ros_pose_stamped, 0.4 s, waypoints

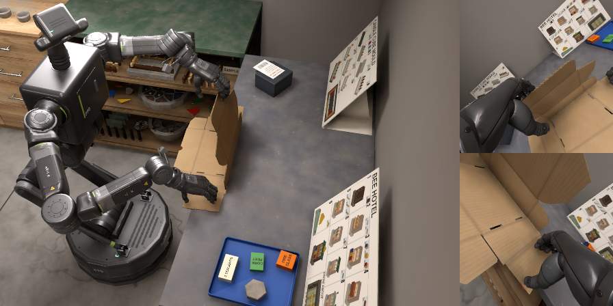R 544 -226 18, 3 1 -100, 90 43 3, 69, tips 14 5 124, 21 87 126, 4 90 125, -12 90 122, -27 91 108. L 533 37 246, 15 -1 -99, -99 7 -15, 69, tips 15 -4 125, 21 -88 125, 4 -89 125, -12 -90 122, -27 -91 108. Base. Camera 873 -1065 1250, -16 64 -75, 97 23 -2
right_pose: {position: {x: 0.5435, y: -0.2265, z: 0.0175}, orientation: {x: 0.536, y: 0.844, z: 0.013, w: 0.012}}
right_gripper: {position: 0.0686}
right_thumb: {thumb_x: 0.0136, thumb_y: 0.0049, thumb_z: 0.1245}
right_index: {index_x: 0.0212, index_y: 0.0869, index_z: 0.1258}
right_middle: {middle_x: 0.0043, middle_y: 0.0899, middle_z: 0.1250}
right_ring: {ring_x: -0.0124, ring_y: 0.0902, ring_z: 0.1217}
right_little: {little_x: -0.0272, little_y: 0.0912, little_z: 0.1084}
left_pose: {position: {x: 0.5330, y: 0.0375, z: 0.2458}, orientation: {x: -0.678, y: 0.731, z: -0.057, w: 0.050}}
left_gripper: {position: 0.0693}
left_thumb: {thumb_x: 0.0152, thumb_y: -0.0044, thumb_z: 0.1247}
left_index: {index_x: 0.0211, index_y: -0.0877, index_z: 0.1253}
left_middle: {middle_x: 0.0041, middle_y: -0.0895, middle_z: 0.1251}
left_ring: {ring_x: -0.0124, ring_y: -0.0898, ring_z: 0.1216}
left_little: {little_x: -0.0271, little_y: -0.0912, little_z: 0.1084}
base: {forward: 0.0000, left: 0.0000, turn_left: 0.000}

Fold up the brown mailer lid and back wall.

right_pose: {position: {x: 0.5427, y: -0.2282, z: 0.0053}, orientation: {x: 0.539, y: 0.842, z: 0.006, w: 0.010}}
right_gripper: {position: 0.0677}
right_thumb: {thumb_x: 0.0154, thumb_y: 0.0061, thumb_z: 0.1244}
right_index: {index_x: 0.0206, index_y: 0.0887, index_z: 0.1259}
right_middle: {middle_x: 0.0042, middle_y: 0.0875, middle_z: 0.1250}
right_ring: {ring_x: -0.0124, ring_y: 0.0901, ring_z: 0.1217}
left_pose: {position: {x: 0.4405, y: 0.0385, z: 0.2021}, orientation: {x: -0.662, y: 0.744, z: -0.068, w: 0.059}}
left_gripper: {position: 0.0685}
left_thumb: {thumb_x: 0.0153, thumb_y: -0.0033, thumb_z: 0.1247}
left_index: {index_x: 0.0212, index_y: -0.0875, index_z: 0.1258}
left_middle: {middle_x: 0.0041, middle_y: -0.0887, middle_z: 0.1252}
left_ring: {ring_x: -0.0124, ring_y: -0.0894, ring_z: 0.1216}
base: {forward: 0.0005, left: 0.0002, turn_left: 0.000}
